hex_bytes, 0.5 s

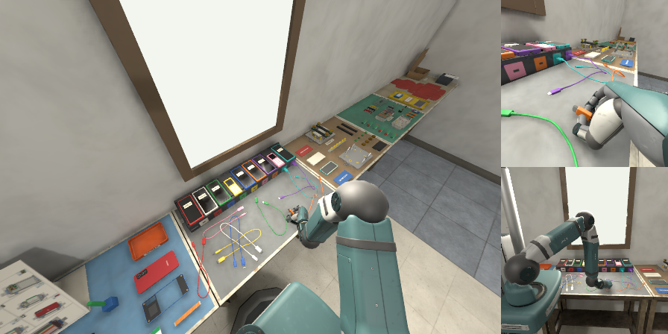R 211 831 382, -42 81 41, 68 -2 74, 0, tips 21 36 105, 19 55 105, 7 44 66. Base. Head 52 50. Camera 826, 0 77 64, 100 0 0

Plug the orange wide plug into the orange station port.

8E38686D57E4824820FFB8008008007FF80D80B80180E7CF800800800800800
